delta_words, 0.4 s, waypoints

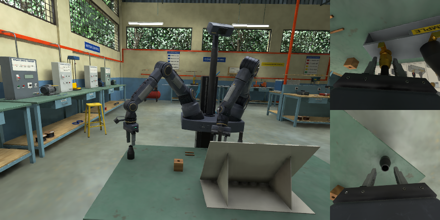R -196 409 1023, 0 100 0, -63 0 78, 50. L 335 410 996, -19 88 -44, 92 1 -39, 46. Base. Camera 515, 1 19 98, 100 -3 0

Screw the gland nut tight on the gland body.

R left 1 down 1 L left 2 near 1 ccw 51 B500500500
